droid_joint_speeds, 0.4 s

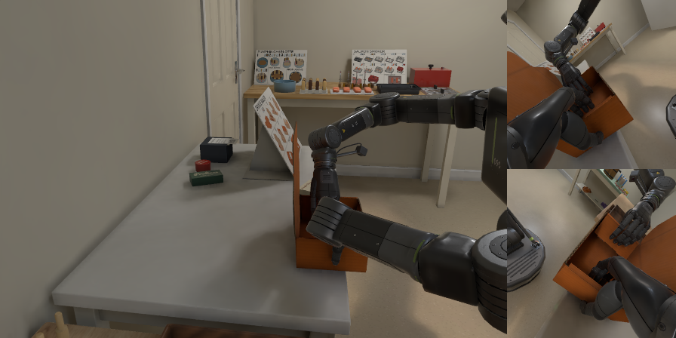R joints 84 45 -91 98 -73 58 130, 451 -117 819, 0 -4 -100, -7 100 -4, 46, tips 15 16 124, 21 78 125, 4 76 125, -12 78 121, -27 81 110. L joints 81 49 -89 98 -51 46 112, 442 80 846, -1 -32 -95, 5 95 -32, 49, tips 15 -17 124, 21 -80 125, 4 -81 125, -13 -77 122, -28 -80 109. Torso joints 232. Base. Camera 499 881 1330, 15 -93 -35, -99 -15 -1

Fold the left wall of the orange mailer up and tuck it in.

[0.00, 0.00, 0.00, 0.00, 0.00, 0.00, 0.00, 0.46, 0.000, 0.000, 0.000, 0.000, -0.002, 0.000, -0.001, 0.005, 0.000, 0.000, 0.000, 0.000, 0.000, 0.000, 0.000, 0.26, -0.10, -0.29, 0.04, -0.29, -0.01, 0.34, 0.62, 0.000, -0.014, -0.001, 0.000, 0.013, 0.000, 0.000, 0.014, 0.000, 0.000, 0.002, 0.000, 0.000, 0.014, 0.000, 0.001, 0.000, 0.000, 0.000]
